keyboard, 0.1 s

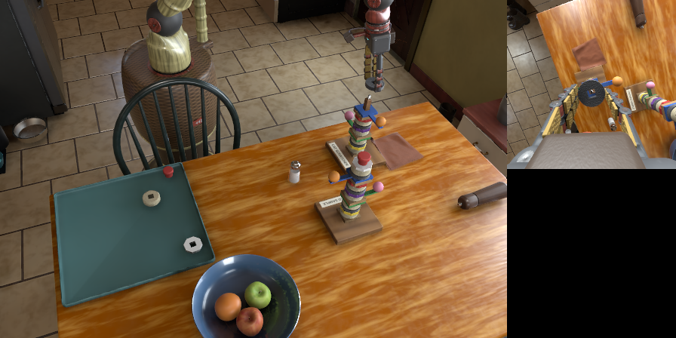R 382 798 1126, 17 98 2, 8 1 -100, 57. Base. Camera 1130, 1 73 68, 100 -1 0

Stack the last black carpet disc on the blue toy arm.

> a2 f11 x9
